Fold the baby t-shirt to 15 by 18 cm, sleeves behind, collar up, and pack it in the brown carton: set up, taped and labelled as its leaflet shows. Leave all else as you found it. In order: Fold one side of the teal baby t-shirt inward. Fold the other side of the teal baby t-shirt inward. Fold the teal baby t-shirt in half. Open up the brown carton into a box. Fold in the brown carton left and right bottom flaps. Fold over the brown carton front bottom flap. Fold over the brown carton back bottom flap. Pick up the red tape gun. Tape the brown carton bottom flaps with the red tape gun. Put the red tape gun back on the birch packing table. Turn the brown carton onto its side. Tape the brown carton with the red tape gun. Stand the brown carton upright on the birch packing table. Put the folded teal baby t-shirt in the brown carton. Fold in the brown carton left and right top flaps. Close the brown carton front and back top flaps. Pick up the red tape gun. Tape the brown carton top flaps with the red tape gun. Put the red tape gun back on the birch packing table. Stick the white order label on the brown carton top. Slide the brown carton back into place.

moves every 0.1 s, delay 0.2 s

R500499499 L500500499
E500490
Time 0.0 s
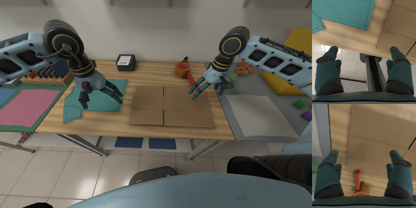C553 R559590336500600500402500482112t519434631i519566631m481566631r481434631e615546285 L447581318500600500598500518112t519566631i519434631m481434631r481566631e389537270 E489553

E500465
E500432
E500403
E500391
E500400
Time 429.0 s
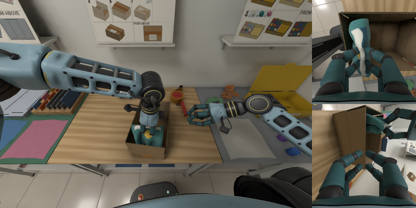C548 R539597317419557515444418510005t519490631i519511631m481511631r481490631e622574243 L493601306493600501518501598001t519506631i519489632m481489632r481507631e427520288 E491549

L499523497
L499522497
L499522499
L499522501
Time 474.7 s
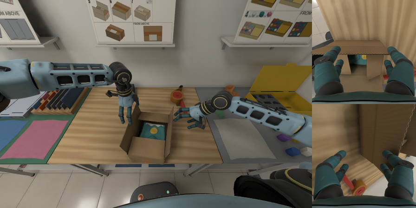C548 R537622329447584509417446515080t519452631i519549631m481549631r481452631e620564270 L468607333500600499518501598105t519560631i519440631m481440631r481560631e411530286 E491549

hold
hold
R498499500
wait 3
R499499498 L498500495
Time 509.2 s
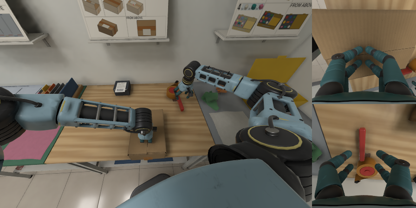C550 R545628377499599514401501484053t519466631i519535631m481535631r481465631e596565311 L489629308500598521503479598004t519510632i519490631m481488632r481511631e425537276 E474550

R500517512495502500500
R500518512495502499500
R500518511496502499500
R500519510497502499500 Li500498501m500501500
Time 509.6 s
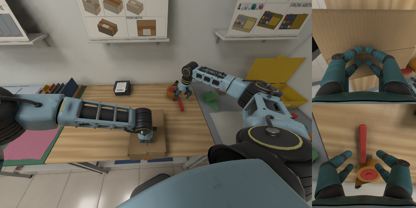C550 R545634381499600508401500487053t519466631i519535631m481535631r481465631e591568315 L489629308500598521503479598004t519510632i519490631m481489631r481511631e425537276 E474550

R499519509498501500500
R499520508
R498520506
R499521504
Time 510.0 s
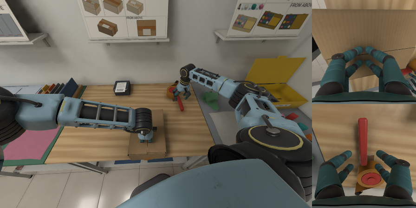C550 R545640385499600504401500488053t519466631i519535631m481535631r481465631e585571318 L489629308500598521503479598004t519510632i519490631m481490631r481511631e425537276 E474550

R499520501
R499519500
R500517499
R500515499
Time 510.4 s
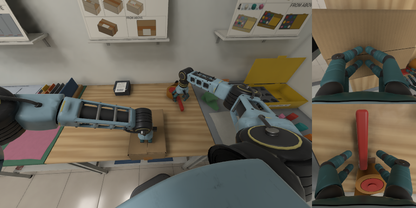C550 R545647386499600503401500488053t519466631i519535631m481535631r481465631e582574319 L489629308500598521503479598004t519510632i519490631m481490631r481511631e425537276 E474550

R499512499
R499509499
R500505499
hold
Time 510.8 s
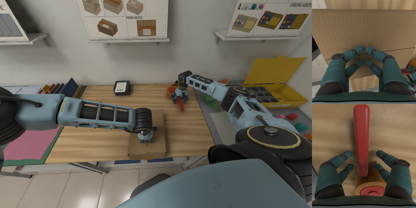C550 R545652386499600503401500488053t519466631i519535631m481535631r481465631e580576319 L489629308500598521503479598004t519510632i519490631m481490631r481511631e425537276 E474550

Li500497501
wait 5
R500499498
hold
hold
hold
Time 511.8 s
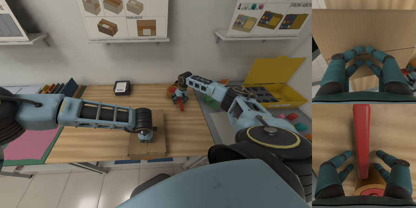C550 R545653386499600504401500488053t519466631i519535631m481535631r481465631e580577319 L489629308500598521503479598004t519510632i519490631m481490631r481511631e425537276 E474550

Rt500505500i500495500m500495500r500505500
hold
R499499499i500495500m500495500r500505500 L499502500
Rt500505500i500495500m500495500r500505500
Rt500505500i500495500m500495500r500505500
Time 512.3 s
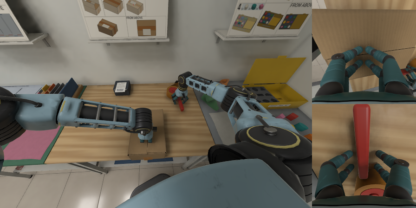C550 R545653386499600504401500488047t519469631i519532631m481532631r481468631e580577318 L489629308500598521503479598004t519510632i519490631m481490631r481511631e425537276 E474550

Ri500495500m500495500r500505500
Rt500504500i500495500m500495500r500505500 Lm500499500
Rt500504500i500495500m500495500r500505500
Rt500504500i500495500m500495500r500505500
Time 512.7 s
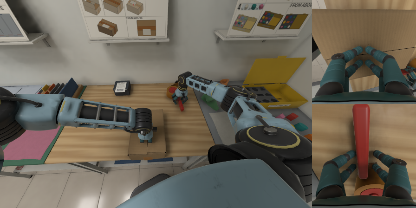C550 R545653386499600504401500488037t519474631i519527631m481527631r481473631e580577319 L489629308500598521503479598004t519510632i519490631m481490631r481511631e425537276 E474550

Rt500504500i500495500m500495500r500505500
Rt500504500i500495500m500495500r500505500
Rt500504500i500495500m500495500r500505500
Rt500499500i500495500m500495500r500505500
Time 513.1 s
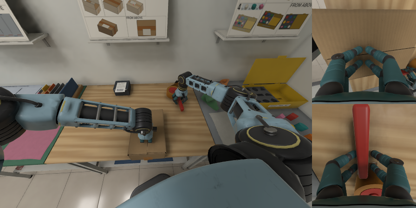C550 R545653386499600504401500488027t519479631i519522631m481522631r481479631e580577319 L489629308500598521503479598005t519510632i519490631m481490631r481511631e425537276 E474550

Ri500495500m500495500r500499500
Rt500501500i500499500m500499500r500501500
Rt500512496i500484493m500484493r500518493 Lm500499501
Rt500522491i500471484m500470484r500533483
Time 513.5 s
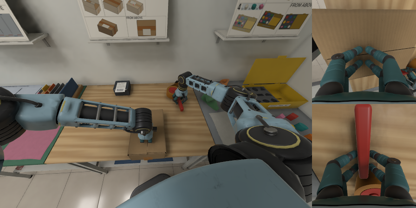C550 R545653386499600504401500488021t519479631i519517631m481517631r481480632e580577319 L489629308500598521503479598005t519510632i519490631m481490631r481511631e425537276 E474550

Rt500526487i500463476m500463475r500540475
Rr500538476
Rm500464476
L499503500
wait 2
L499503500i500498500
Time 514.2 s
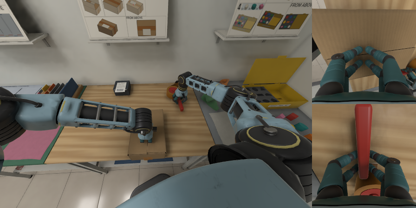C550 R545653386499600504401500488015t519484630i519515630m481515630r481483631e580577318 L489629308500598521503479598005t519510632i519490631m481490631r481511631e425537276 E474550

hold
L499503500
Li500498501m500499501
L499503500
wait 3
Li500498502
hold
hold
R500493498 L499503500
R500488498
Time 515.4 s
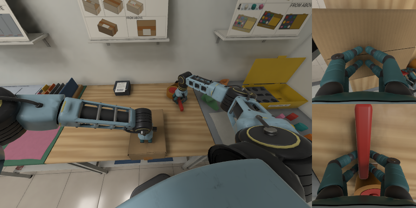C550 R545653386499600504401500488015t519484630i519515630m481515630r481483631e580577319 L489629308500598521503479598004t519510632i519490631m481490631r481511631e425538276 E474550

R500482497
R500479497
R499476496 L499504500
R499474495 Lm500498502
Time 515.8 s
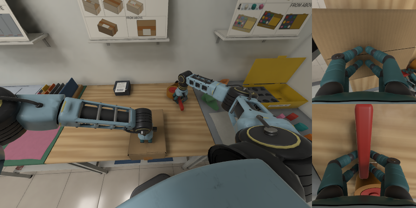C550 R545651386500600503401500488015t519484629i519515630m481515630r481483631e581576318 L489629308500598520503480598004t519510632i519490631m481490631r481511631e425538276 E474550

R500473495500502501500
R499472495498503502500 Li500497502
R499472495495506503500
R498472494493507505500 Li500496501m500497501
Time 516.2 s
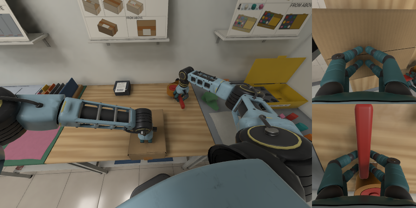C550 R545643384500600503401500489015t519484629i519515630m481515630r481483631e584573318 L489629308500598521503479598004t519510632i519490631m481491631r481511631e425538276 E474550

R497471493491509506500 L499505501m500496501
R495470493490511507500
R494470492489512507500 L499505500
R491470492488512507500e494492506
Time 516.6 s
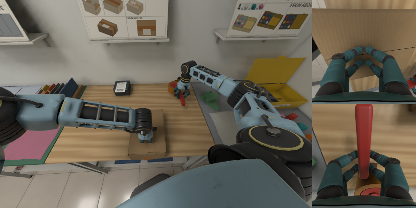C550 R545634383495600495400495496015t519484629i519515630m481515630r481483631e584571318 L489629308500598520503480598004t519510632i519490631m481490631r481511631e425538276 E474550

R491472492488513507500e494492506 L499505500i500496502
R490473494488513507500 Lm500496502
R490475495488513508500t500523489r500538476
R490477497487513508500
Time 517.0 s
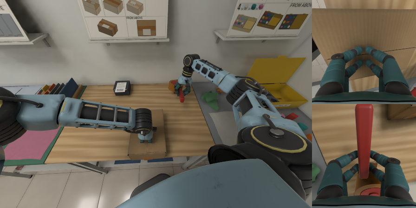C550 R542625380486598483401488511015t519484629i519515630m481515630r481483631e583568320 L489629308500598521503479598004t519510632i519490631m481490631r481511631e425538276 E474550

R489478497487513508500
R489479498487513508500 Lm500495502
R488480498488513507500
R489481498488513507500 Li500495503m500495503
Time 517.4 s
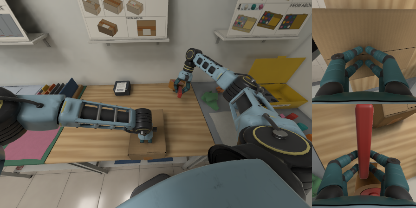C550 R539618378474592471406483528015t519484629i519515630m481515630r481483631e579567322 L489629308500598521503479598004t519510632i519490631m481490631r481511631e425538276 E474550

R488482498488513507500
R487483498487514508500
R486483498487514508500
R486484498487513507500 Lm500494502
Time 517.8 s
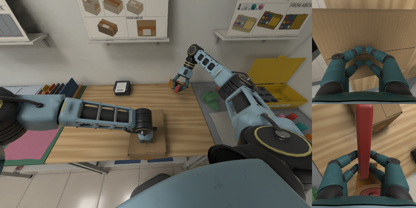C550 R535612378462585462413481544015t519484629i519515630m481515630r481483631e575567324 L489629308500598521503479598004t519510632i519490631m481490631r481511631e425538276 E474550

R486486498488513507500
R487488498489512507500 Li500494502
R490491498492509505500
hold
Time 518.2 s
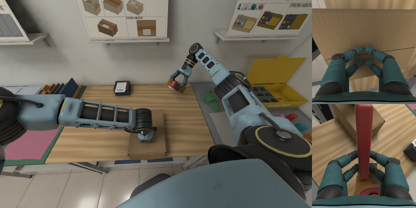C550 R530607377449574457422482560015t519484629i519515630m481515630r481483631e572566326 L489629308500598521503479598004t519510632i519490631m481490631r481511631e425538276 E474550

hold
hold
hold
R495496499497504502500 Lm500494503
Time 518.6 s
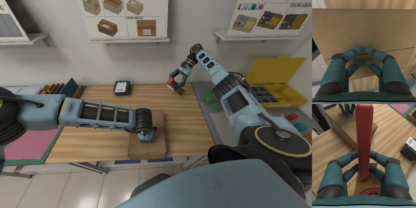C550 R527605377442568455428483567015t519484629i519515630m481515630r481483631e571567326 L489629308500598521503479598004t519510632i519490631m481490631r481511631e425538276 E474550

R491494499493509505500
R487493499489512506500
R486494499488513507500 Lm500493503
R485494499488513507500
R485495499488513508500
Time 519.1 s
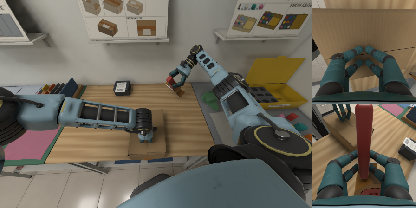C550 R525603377436563455434485573015t519484629i519515630m481515630r481483631e571568325 L489629308500598521503479598004t519510632i519490631m481490631r481511631e425538276 E474550

R485495500487513508500
R484495501487514508500
R484496501487514507500
R483496501487514507500
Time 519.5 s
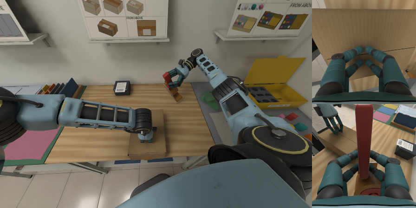C550 R520602377425550457446492584015t519484629i519515630m481515630r481483631e571571324 L489629308501598521503479598004t519510632i519490631m481490631r481511631e425538276 E474550

R483496501487513507500 Li500494502
R482497502487513508500e504510495
R480497502487513508500
R479498502487513507500
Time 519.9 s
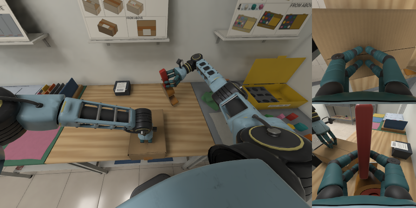C550 R514601378415537463460502592015t519484629i519515630m481515630r481483631e572575323 L489629308501598521503479598004t519510632i519490631m481490631r481511631e425538276 E474550

R479499502488513507500 Lm500492502
R478500502488512507500
R477501502489512506500
R476501502489511506500 Li500494503
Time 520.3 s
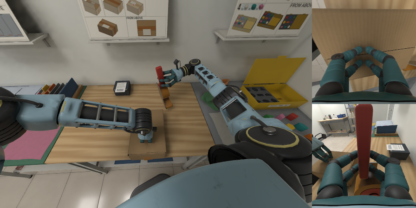C550 R508600379408525471473513596015t519484629i519515630m481515630r481483631e574579320 L489629308501598521503479598004t519510632i519490631m481490631r481511631e425538276 E474550

R475502502490510505500t499522490i500463476r500538475
R475503502491509505500 Lm500493503
R476503502492509505500
R476503502493508505500
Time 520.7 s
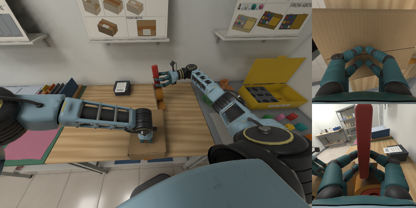C550 R500600380403515480484523596015t519484629i519515630m481515630r481484631e574583318 L489629308500598521503479598005t519510632i519490631m481490631r481511631e425538276 E474550

R477504502493508504500
R479503502493507504500
R481503501494506503500
R484502501495505503500
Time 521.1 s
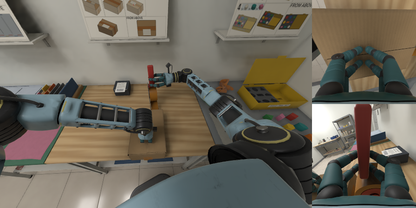C550 R492602382401508488491531595015t518484630i519515630m481515630r481484631e572587316 L489629308500598521502479598004t519510632i519490631m481490631r481511631e426538276 E474550

R489501500
hold
hold
hold
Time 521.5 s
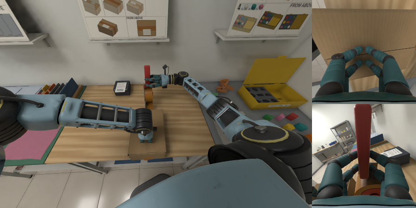C550 R487603383400504494496537593015t518484630i519515630m481515630r481484631e569590316 L489629308500598521502479598004t519510632i519490631m481490631r481511631e426538276 E474550

R499499498499500500500
R499499497498500500500
R498499496497500500500
R498499495497500499500
R498499495496500499500
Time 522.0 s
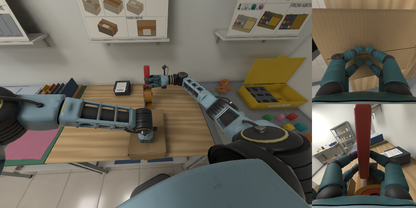C550 R486603383400503494496538592015t518484630i519515630m481515630r481484631e569590315 L489629308500598521502479598004t519510632i519490631m481490631r481511631e426538276 E474550

R498500495496500499500
R499500495496500500500
R499499496495500500500 Lm500493504
R500499497495500500500
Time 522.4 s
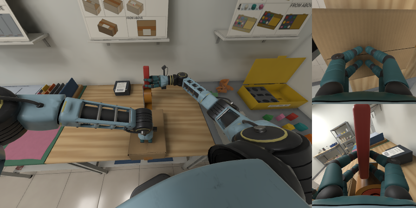C550 R486603381400504494496541591015t518483630i519515630m481516631r481484630e570590315 L489629308500598521502479598004t519510632i519490631m481490631r481511631e426538276 E474550

R499499497495500500500t501523489i500464476r500535477
R499499497495500500500 Lm500492503
R499499497494500500500
R500499497494500500500
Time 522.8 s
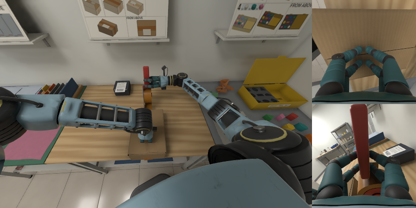C550 R486603381400504494496545589015t518483630i519515630m481517631r481486630e571591314 L489629308501598521503479598004t519510632i519490631m481490632r481511631e425538276 E474550

R500500497494500499500
R500500497494500499500r500533478
R499499497494500499500
R499499497494500500500r500532479
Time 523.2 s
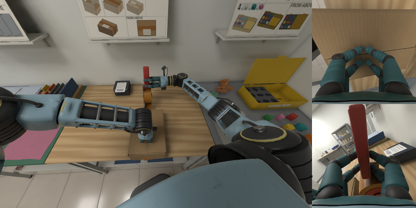C550 R486603381400503494497548588015t518483630i519515630m481519631r481487630e571591314 L489629308501598520503480598005t519510632i519490631m481490632r481511631e425538276 E474550

Li500495502m500492502
hold
R500499497496499500500
hold
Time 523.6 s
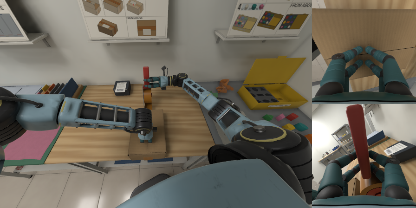C550 R486603380400504495497550586015t517483630i519514630m481519631r481488630e572591314 L489629308501598520503480598005t519510632i519490631m481490632r481511631e425538276 E474550

R499498497i499465477m499459475r499531480 Li500495502
hold
hold
R499497497
R499496497
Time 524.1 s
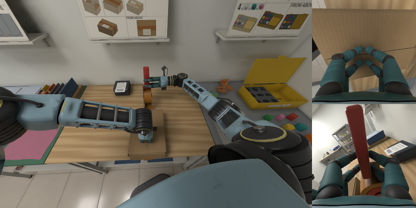C550 R486603380400504494497551586015t517483630i519514630m481520631r481488630e571590314 L489629308500598520502480598005t519510632i519490631m481490631r481511631e426538276 E474550

R499494498496500500500
R500493498i499465477m499459474r499530481e503495503
R500491498
R500490498
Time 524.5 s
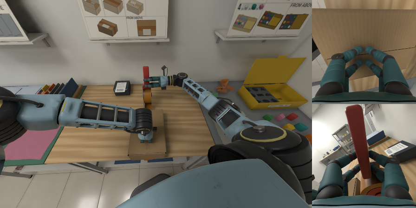C550 R485602380400504494497551586015t517483630i519514630m481520631r481488630e571590314 L489629308500598520502480598005t519510632i519490631m481490631r481511631e426538276 E474550

R499490498i499465477m499459474r499530481 Li500495502
R499490498495499500500i499465477m499459474r499530481
R499490498i499465477m499459474r499530481
R500489498i499465477m499458474r499530481
